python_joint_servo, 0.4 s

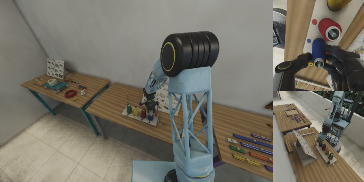R joints -18 25 -5 122 -12 35 26, 579 80 98, 0 -16 -99, 100 -5 0, 38, tips 0 -30 176, 30 21 177, 0 31 179, -30 21 177. Torso joints 487. Base. Camera 25 206 827, 77 3 -64, 3 -100 0
arm.servo_j([-0.314, 0.443, -0.091, 2.138, -0.207, 0.615, 0.452])
arm.gripper.move(0.038)
arm.move_thumb(0.000, -0.030, 0.176)
arm.move_index(0.030, 0.021, 0.177)
arm.move_middle(0.000, 0.031, 0.179)
arm.move_ring(-0.030, 0.021, 0.177)
torso.move(0.487)
base.move(0.000, 0.000, 0.000)

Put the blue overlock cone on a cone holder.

arm.servo_j([-0.313, 0.445, -0.091, 2.138, -0.207, 0.614, 0.452])
arm.gripper.move(0.047)
arm.move_thumb(0.000, -0.036, 0.176)
arm.move_index(0.030, 0.028, 0.177)
arm.move_middle(0.000, 0.037, 0.179)
arm.move_ring(-0.030, 0.028, 0.177)
